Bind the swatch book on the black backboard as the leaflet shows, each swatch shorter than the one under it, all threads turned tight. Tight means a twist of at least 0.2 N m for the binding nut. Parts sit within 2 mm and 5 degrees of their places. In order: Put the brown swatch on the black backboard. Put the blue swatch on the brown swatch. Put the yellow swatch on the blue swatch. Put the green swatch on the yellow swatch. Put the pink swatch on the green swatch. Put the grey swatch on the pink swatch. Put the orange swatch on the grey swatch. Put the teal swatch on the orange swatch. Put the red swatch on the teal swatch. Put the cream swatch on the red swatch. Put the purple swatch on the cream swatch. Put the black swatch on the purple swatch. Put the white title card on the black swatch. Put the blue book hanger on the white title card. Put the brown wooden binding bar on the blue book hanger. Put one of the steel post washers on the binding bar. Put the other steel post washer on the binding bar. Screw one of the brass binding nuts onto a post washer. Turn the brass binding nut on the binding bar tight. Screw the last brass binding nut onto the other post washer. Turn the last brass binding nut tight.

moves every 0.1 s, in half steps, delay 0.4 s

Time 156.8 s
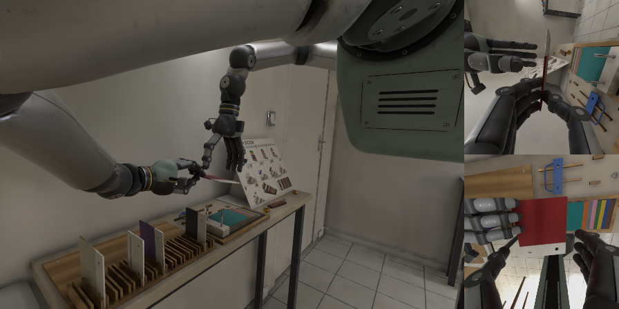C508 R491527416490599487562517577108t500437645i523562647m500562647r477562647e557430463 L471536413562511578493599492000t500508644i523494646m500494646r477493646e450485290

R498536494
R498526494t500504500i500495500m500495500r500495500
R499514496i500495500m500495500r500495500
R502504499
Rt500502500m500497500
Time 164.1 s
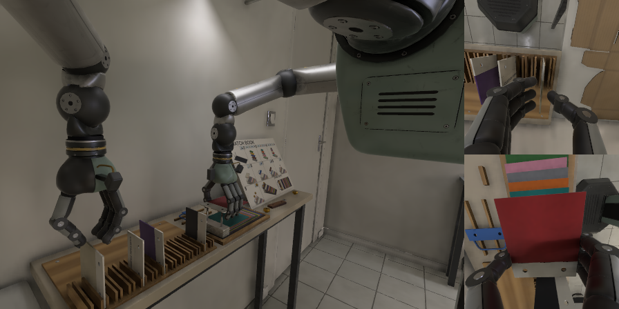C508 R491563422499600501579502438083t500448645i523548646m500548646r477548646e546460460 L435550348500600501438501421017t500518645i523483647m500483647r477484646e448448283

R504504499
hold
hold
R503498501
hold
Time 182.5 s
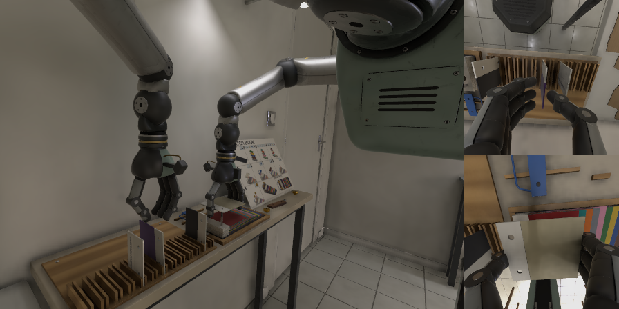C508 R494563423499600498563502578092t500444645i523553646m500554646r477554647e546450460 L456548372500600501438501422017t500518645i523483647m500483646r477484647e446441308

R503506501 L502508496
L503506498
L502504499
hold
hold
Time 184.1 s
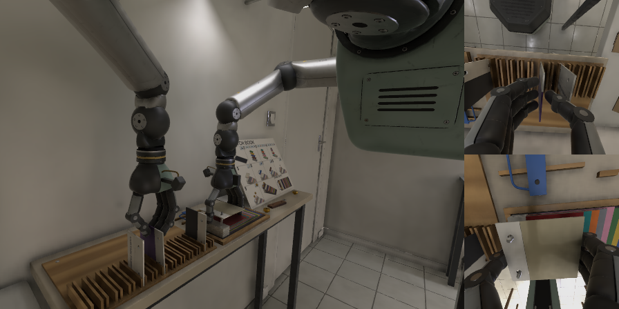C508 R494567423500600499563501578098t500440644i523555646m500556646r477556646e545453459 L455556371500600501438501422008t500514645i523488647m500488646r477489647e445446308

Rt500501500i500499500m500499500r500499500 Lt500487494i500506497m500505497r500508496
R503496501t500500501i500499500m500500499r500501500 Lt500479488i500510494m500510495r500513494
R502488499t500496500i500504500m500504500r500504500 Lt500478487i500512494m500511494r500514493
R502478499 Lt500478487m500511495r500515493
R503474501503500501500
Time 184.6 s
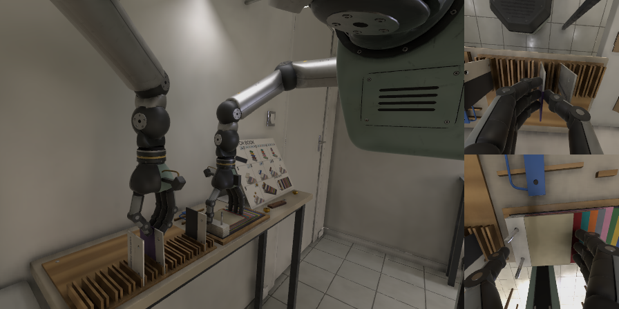C508 R494567424500600499563501578108t500436645i523562647m500562647r477562647e545454459 L455556371500600501438501422000t500510645i523493647m500493647r477493647e445446308

R501474502 L504496499
R502484499 L503484501i500512495
R502494499 L502468499
L502442499
L502418499498500501500
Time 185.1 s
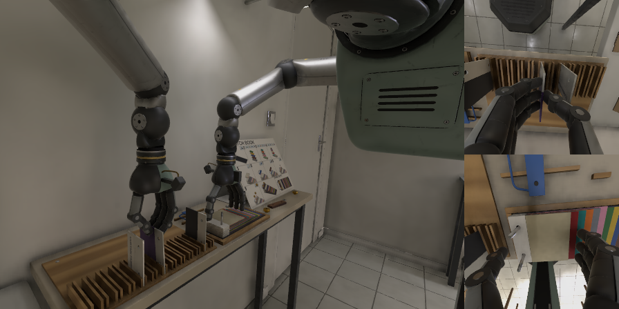C508 R494564424500600499563501578114t500433645i523565647m500565647r477565647e546451459 L455556371500600501438501422000t500509644i523493646m500494646r477494647e445446308

L503400501e513444484
L506394501500500500500
L504414502501500497500
L504442502501500497500
L501470502
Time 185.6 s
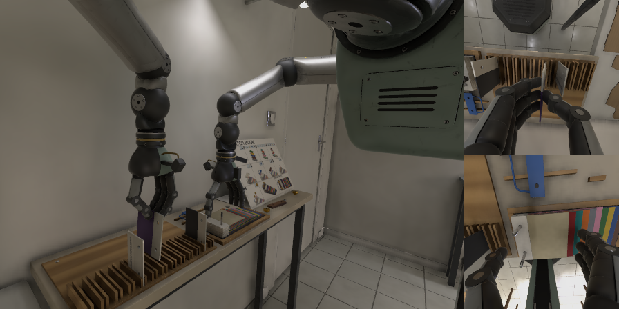C508 R494562424500600500563500578115t500432645i523566647m500565647r477565647e546450459 L455544371500600501438501422000t500508644i523493646m500493646r477494647e446440305

hold
hold
hold
hold
hold
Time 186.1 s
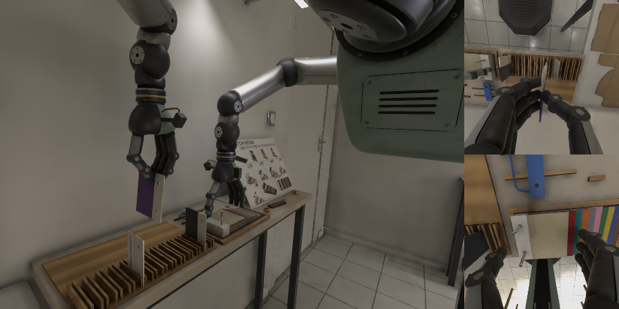C508 R494562424500600500563500578115t500432645i523566647m500565647r477565647e546450459 L455525371501600502438502422000t500508644i523493647m500493646r477494647e449430301

hold
R503478501500498500500t500505500i500496500m500497500r500497500 L507500507506502494500
R502452499500492500500t500506500i500495500m500495500r500495500 L512502514513504487500
R502422496501482502500i500495500m500495500 L515504519518506481500t500479489i500513494m500511495r500514494
R504402495501474504500t500503500i500496500m500496500r500496500 L518508524522506476500
R503390493499466506500t500502500e526424499 L522508529526506470500
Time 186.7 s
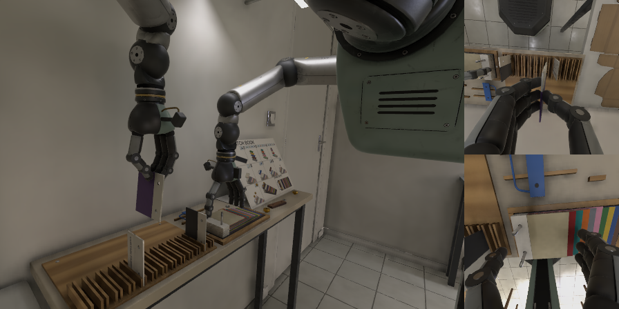C508 R494562424500600500563500578115t500433645i523566647m500565647r477565647e546450459 L455525372502600502438503422000t500508644i523493647m500493646r477494647e449430301

R503394493499462506500t500501500i500499500m500499500r500499500e528424495 L523508530526508470500
R501412494499462506500t500504501i500496500m500496500r500496500 L523510530527508472500
R502434496499462503500t500499500i500499500m500499500r500499500 L523510530527506472500e498534482
R502462496501462504500t500502500i500498500m500498500r500498500 L523510530526506470500
R502486496499462506500t500500499i500501500m500501500r500501500 L521510532526508470500
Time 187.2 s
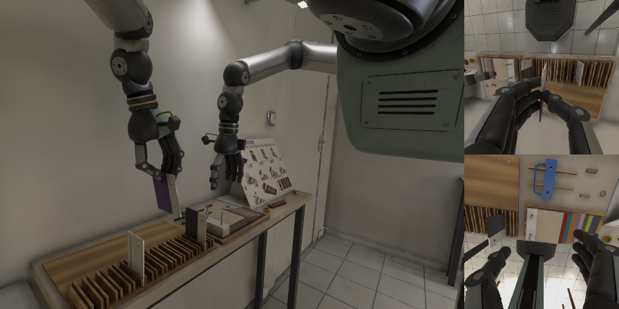C508 R494537423496600500543502590103t500439645i523559647m500559647r477559647e551435460 L460527378525595520437532429000t500508644i523493646m500493646r477494647e447438293

R504496495499462506500 L521512532527508472500
R502496496499462506500 L523510530527506472500
R501496494499462506500 L524510532526506470500
R503498493499462506500 L525510534526508470500
R504500495499462506500 L526510535527508472500
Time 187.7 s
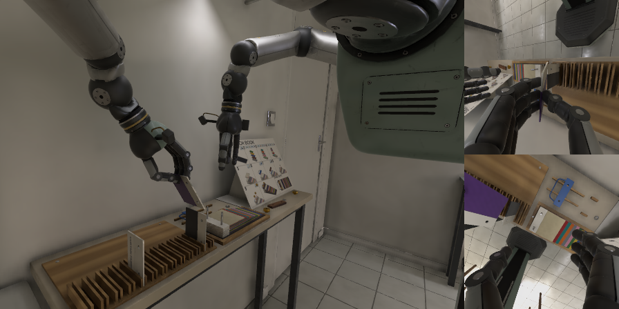C508 R494526421492600497508503600100t500440645i523558647m500558647r477558647e557424460 L466530387550577539445563445000t500508644i523493647m500493646r477494647e446448288

R503504498499464506500 L527510537527506472500
R503506498499464506500 L528512539526506470500
R502508496499464506500 L531512539526506470500
R502508496499472506500 L528510539526506470500
R503504498501480504500 L527510537525506473500
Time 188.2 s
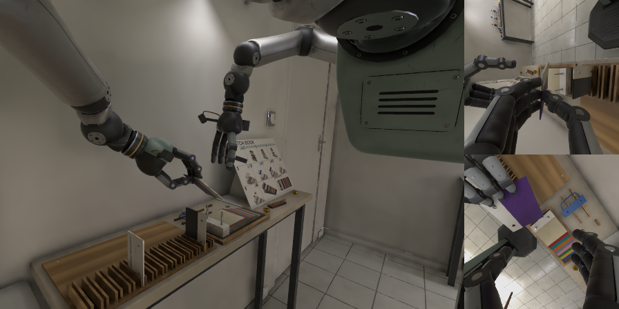C508 R493525420489599493471503596100t500440645i523558647m500558647r477558647e559423461 L472533397571550550463586467000t500508644i523493647m500493646r477494647e445461291

R504502499499490503500 L525508529522504478500
L518506519513504484500
R504498499500500500500 L511502509506502491500t500480489i500514493r500514493
L505498504
R502498499
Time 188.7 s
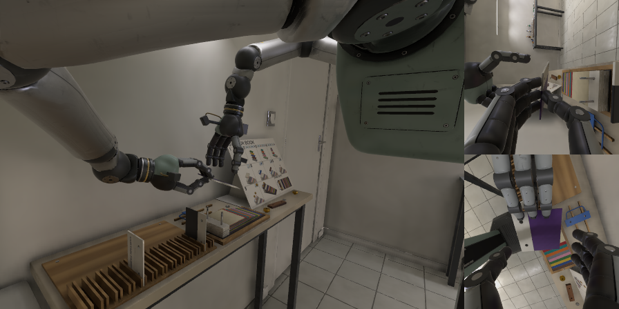C508 R493527419487599490447502585100t500440645i523558647m500558647r477558647e560424462 L480535407583517553486598490000t500508644i523493647m500493646r477494647e446478300

hold
hold
hold
hold
hold
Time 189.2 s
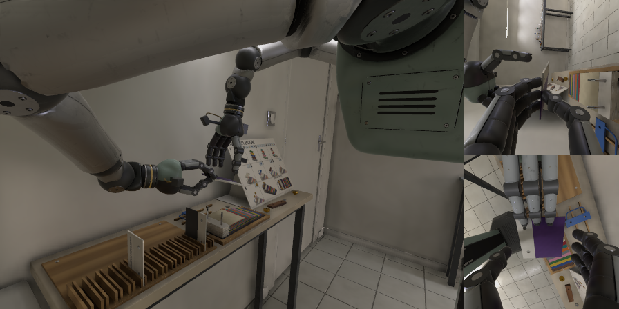C508 R493527419487599490447502585100t500440645i523558647m500558647r477558647e560424462 L481536409585510552491599495000t500508644i523493646m500493646r477494647e448484303

R504508499495500503500
R507522500493502507500
R507536503489504509500
R506544501489504509500t500502500i500498500m500498500r500498500
R501542497493502507500t500506500i500495500m500495500r500495500
R497538495i500495500
R496526493i500495500m500495500r500495500
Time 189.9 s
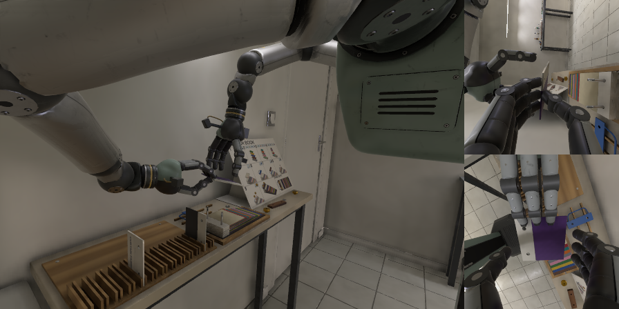C508 R493531419484598486448503585100t500440645i523558647m500558647r477558647e562426464 L481536409585510552491599495000t500508644i523493646m500493646r477494647e448484303

R499514496i500495500m500495500r500495500e489506495
R500506500
Rt500502500
Ri500499500r500499500
Rt500504501i500497500m500497500r500497500
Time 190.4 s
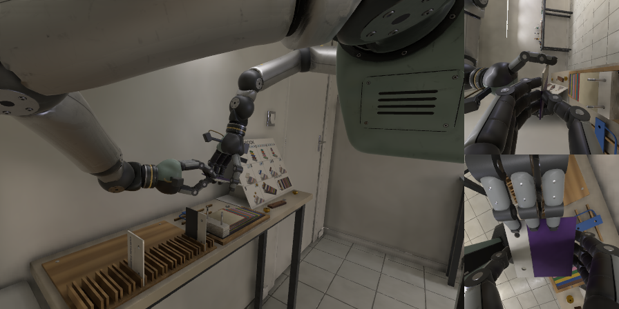C508 R493541418480596482449505586090t500445644i523553646m500553647r477553647e562435468 L481536409585510552491599495000t500508644i523493646m500493646r477494647e448484303

R502498499t500512501i500493500m500493500r500493500
Rt500520500i500489500m500489500r500489500
Rt500522499i500489500m500489500r500489500
R503498501t500522498i500488499m500487499r500487499
Rt500522497i500488499r500487499
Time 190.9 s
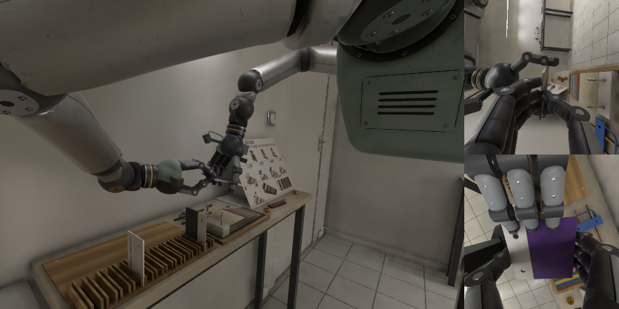C508 R492541418480596482449505586084t500447645i523549646m500549646r477549647e561435468 L481536409585510552491599495000t500508644i523493646m500493646r477494647e448484303

hold
Ri500490500r500489500
Rm500490500
Lt500485493i500511495m500508497r500512495
Lt500495498i500504499m500503499r500504499
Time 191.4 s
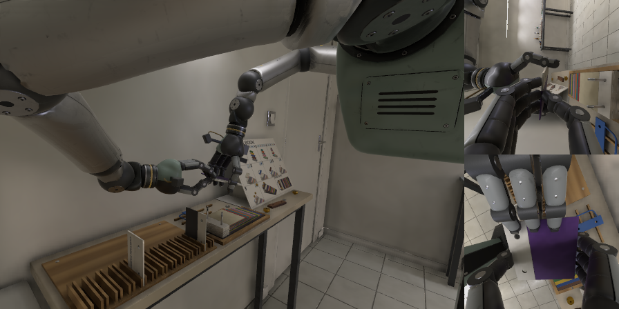C508 R493541418480596482449505586074t500452645i523543646m500543646r477543646e561435468 L481536409584510553491599495000t500508644i523493646m500493646r477494647e448484303

Lt500501500i500499500m500499500r500499500
hold
Li500499499r500499499
Lt500501499m500499499
Lt500503500i500497500m500497500r500497500
Lt500507500i500493500m500493500r500492500
Lt500507500r500492499
Lt500504500i500496500m500496500r500495499
Li500499500
R509502503500502500500 L495496496t500502501i500499500m500498500r500499500
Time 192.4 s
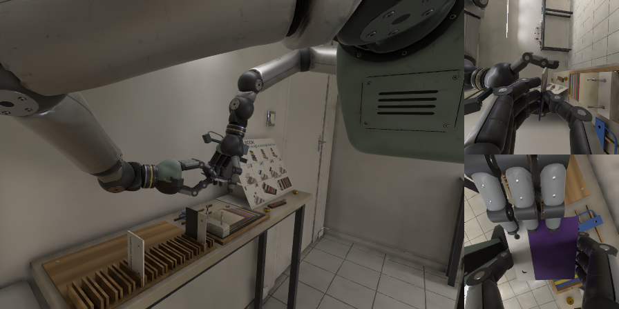C508 R492541418480596482449505586074t500452644i523543646m500543646r477544646e561435468 L481536409585510552491599495004t500511644i523490647m500490646r477490647e448484303

R516504506500504500500 L486494490
R516508509501512497500 L480492485496498505500
R513510508500522493500 L482492483492498510500i500499500
R508510504500532493500 L487494485485496517500e489454491
R502512503500536493500 L496500486480494523500e487444492
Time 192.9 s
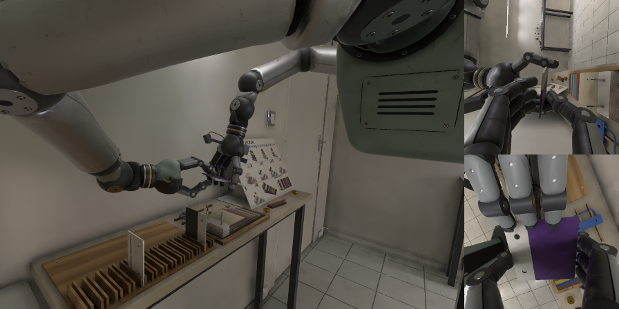C508 R493542418479596482450505586074t500452644i523543646m500543646r477544646e562435468 L480536409585510552491599495015t500517645i523485647m500484646r477484646e448483303

R499512503501538490500 L502502489477494527500
R499512503501538490500 L502502489476494528500
R499512503502538492500 L502502489476494528500
R499512503502538492500 L502504489475494527500
R499512503501538490500 L505502489475494527500
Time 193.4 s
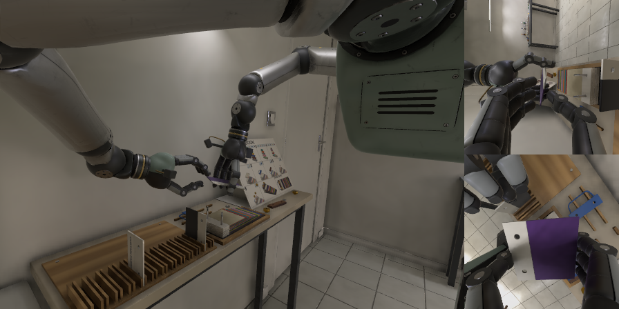C508 R495545420482597487474508596074t500452644i523543646m500543646r477544646e561437468 L476535405580529553478596482017t500518645i523484647m500483646r477484646e446474299

R499510503501538490500 L505502489476494528500
R499510503500538493500 L503504491476494528500
R501512502500536493500 L503504491476494526500
R499512503501536490500 L503504491477494527500
R499512503501538490500 L503506491476494528500
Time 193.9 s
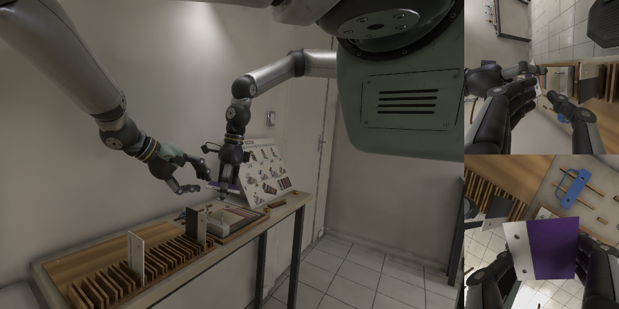C508 R494549421487599493511508599074t500452644i523543646m500543646r477544646e555440465 L476537402565559548457580459017t500518645i523483647m500483646r477484646e444462297

R499512503502538492500 L503508491475492527500e502460547
R499514503502536492500 L504510492475492527500e502462549
R501524502500528493500 L504508492476494528500
R501532502499520496500 L506508491476494528500
R501534502499512498500 L504508492476494528500
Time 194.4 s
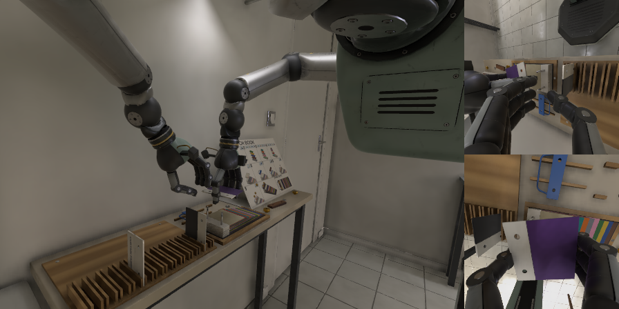C508 R494552422494600497546505589074t500452644i523543646m500543646r477544646e551445463 L475540399544582535443556441017t500518645i523483647m500483646r477484646e444452302

R503530501500504500500 L503510491476494528500
R503516501e494506494 L503510491476494526500
L504508492478492524500
R502498499 L504506492481494522500
L504504495487496516500
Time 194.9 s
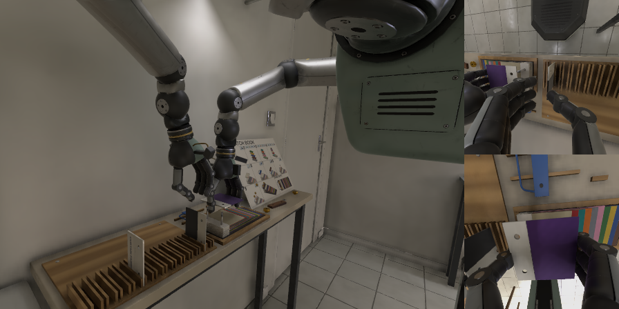C508 R493560423499600497563503578074t500452644i523543646m500543646r477544646e547451461 L475543396519597517436525427017t500518645i523483647m500483646r477484646e446444316

Le509492528
hold
hold
hold
L502498499
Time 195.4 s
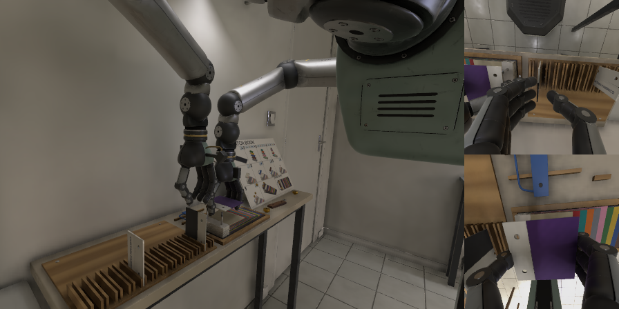C508 R493562423498600498563503578074t500452644i523543646m500543646r477544646e547452460 L475545394501600501438501422017t500518645i523483647m500483646r477484646e450439332

hold
hold
R502500499
R502502496
R502506496499502503500
R502508496
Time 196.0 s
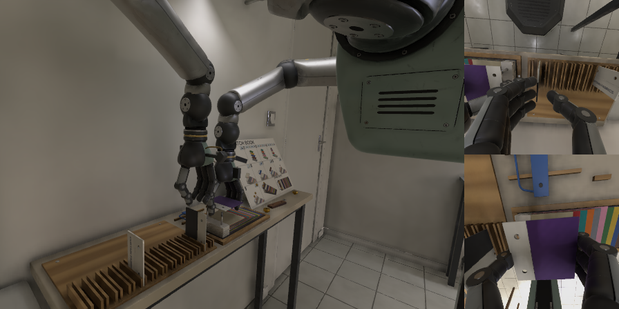C508 R493562423498600498563503578074t500452644i523543646m500543646r477544646e547451460 L475545394501600501438501422017t500518645i523483647m500483646r477484646e451438333

R501508497
R501508497
R502510499
R502510499
R502506499
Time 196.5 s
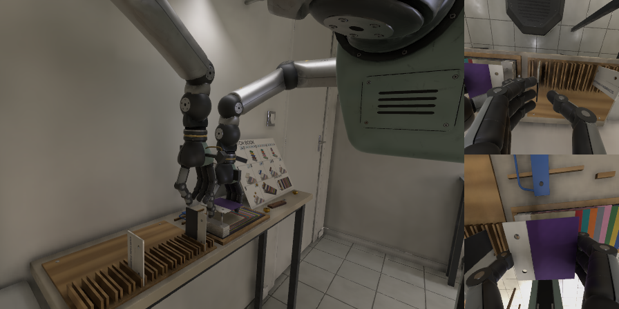C508 R493563422497600497563504577074t500452644i523543646m500543646r477544646e547452460 L475545394501600501438501422017t500518645i523483647m500483646r477484646e451438333

hold
hold
R503500501t500517499i500492500m500492500r500492500
R503502501t500506500i500497500m500497500r500497500
Rt500499500i500500501m500500501r500500501
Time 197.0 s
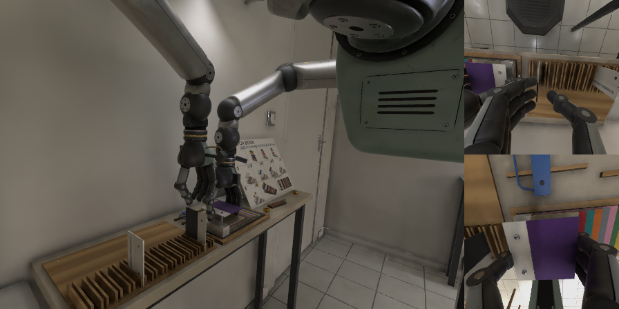C508 R493566422497600497563504577074t500452644i523543646m500543646r477544646e546454460 L475545394501600501438501422017t500518645i523483647m500483646r477484646e451439333

Ri500501500m500501500r500501500
hold
R503498501t500501500i500501500m500501500r500501500
Rt500499500i500503500m500502500r500502500
R506500501t500494500i500509500m500509500r500508500
Rt500493500i500510500m500510500r500509500
R503496501t500499501i500501500m500501500r500501500
R503490501t500499500i500501500m500500501r500501500
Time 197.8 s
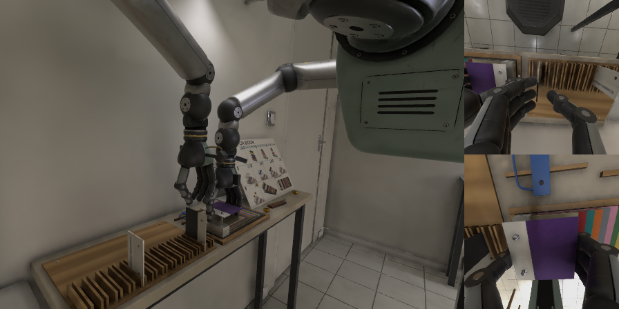C508 R493566422497600497563504577079t500449644i523545646m500546646r477546646e546455460 L475545394501600501438501422017t500518645i523483647m500483646r477484646e451439333

R502482499t500497500i500502500m500502500r500502500
R502478499501498497500t500494500i500507500m500507500r500507500
R502478499
R502486499t500498500r500504500
R502494499
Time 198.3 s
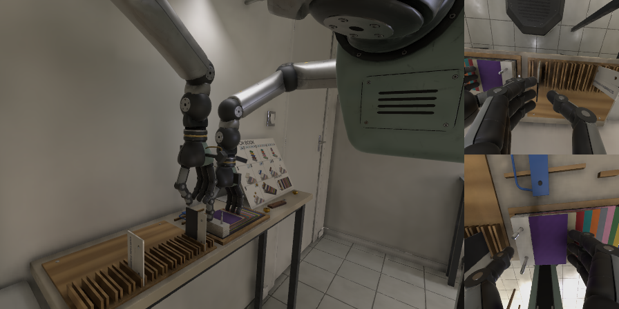C508 R493565423497600498563504577089t500445645i523552646m500552647r477552646e547454460 L475545394501600501438501422017t500518645i523483647m500483646r477484646e451439333

hold
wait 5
R504484502500498500500t500504500i500497500m500498500r500497500 L507508503498500501500
R505466504500496500500t500506500i500494500m500494500r500494500 L512518507
R509442506499490503500 L512528507
R512424507501482504500t500502501i500498501m500499501r500498501 L509532506500498500500
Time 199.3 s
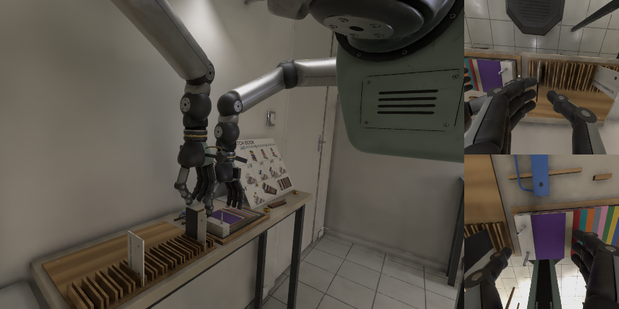C508 R493562423498600498563503578100t500441645i523558646m500558646r477558646e547452460 L475545394501600501438501422017t500518645i523483647m500483646r477484646e451439333

R512414507501476504500t500509501i500495501m500496501r500495501 L507532503
R512410504499470503500t500499500i500498500m500498500r500498500 L502528499t500498500i500502500m500501500r500501500
R513410505499468503500t500499500i500499500m500499500r500499500 L501518497t500495500i500505500m500504500r500504500
R512418507499472503500t500509500i500494500m500494500r500494500 L502508499
R511434505499478503500t500499500i500501500m500500499r500501500 Lt500495500i500505500m500504500r500504500
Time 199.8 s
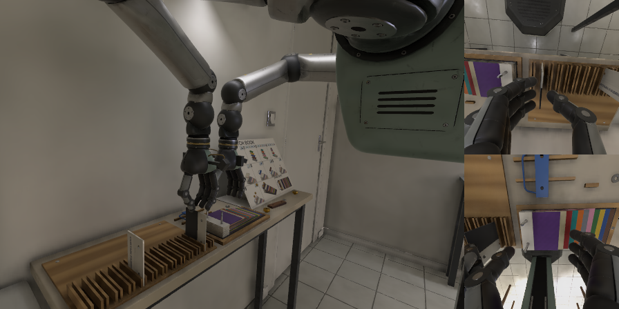C508 R494551424497600498556504583090t500445645i523553646m500553646r477553646e551444462 L477551396500600500438500421017t500518645i523483647m500483646r477484646e451442337

R508458502499486503500t500499500i500501500r500501500 Lt500495500i500505500m500504500r500505500
R503480501500492500500m500502500 Lt500495500i500505500m500504500
Lt500495500i500505500m500504500r500505500
Rt500499500 Lt500495500i500505500m500505500r500505500
Lt500500499i500501500m500505500r500505500
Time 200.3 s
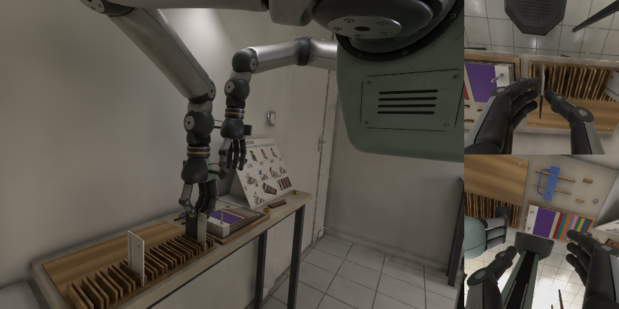C508 R497528425494600496533506594081t500451645i523549647m500549647r477549647e560430465 L477556396500600500438500421009t500514645i523488647m500487646r477487646e451446338

Lt500500499m500505500r500499500
Lt500493497i500504498m500502499r500503498
Lt500483492i500509496m500505497r500506497
R503498498 Lt500475487i500513495m500509495r500512495
Lt500475486i500513494m500511494r500513494
